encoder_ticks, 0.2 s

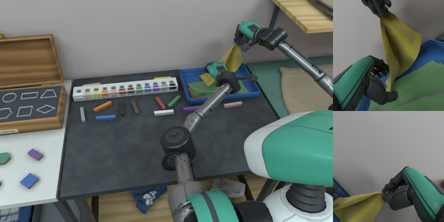R joints 116 26 -75 58 54 -44 22, 852 -140 999, 54 0 -84, 81 27 52, 0, tips 16 36 123, 22 48 125, 5 45 124, -12 47 122, -28 49 109. L joints 100 4 -74 60 17 -60 64, 801 -47 851, 47 -1 -88, -88 1 -47, 50, tips 15 -14 125, 21 -79 126, 4 -80 126, -13 -80 122, -28 -82 109. Torso joints 92. Base. Camera -76 343 1593, 69 -13 -72, -18 -98 1
3363,2342,1192,2707,2664,1551,2303,0,16,36,123,22,48,125,5,45,124,-12,47,122,-28,49,109,3182,2095,1209,2729,2244,1361,2780,50,15,-14,125,21,-79,126,4,-80,126,-13,-80,122,-28,-82,109,92,0,0,2048

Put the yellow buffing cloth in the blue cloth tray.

3363,2342,1192,2707,2664,1551,2303,0,19,68,107,18,27,115,5,37,120,-12,47,122,-27,49,109,3184,2082,1211,2699,2244,1377,2774,50,15,-14,125,21,-80,126,4,-80,126,-13,-80,122,-28,-82,109,92,0,0,2048
